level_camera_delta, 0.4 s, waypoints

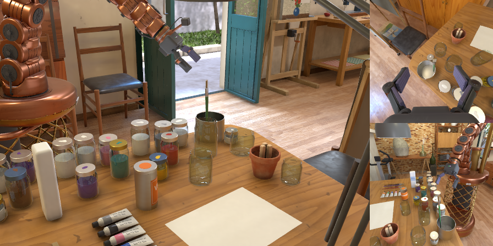R 33 303 1232, 72 67 -16, -31 10 -95, 96. Camera 593, 0 39 92, 100 0 0

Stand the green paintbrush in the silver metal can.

done
